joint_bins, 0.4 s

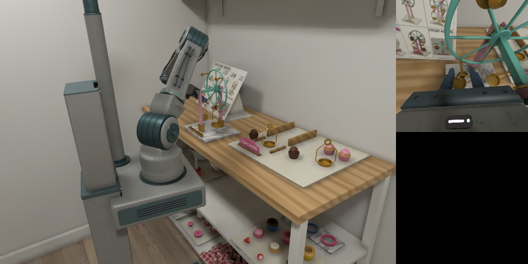R joints -39 47 47 97 -89 79 -67, 406 496 1017, 77 -6 -64, 7 -98 18, 36. Torso joints 548. Base. Camera -108 -881 1464, 30 87 -39, 94 -35 -5

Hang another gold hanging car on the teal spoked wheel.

124 121 133 130 136 135 128 85 128 128 128 128
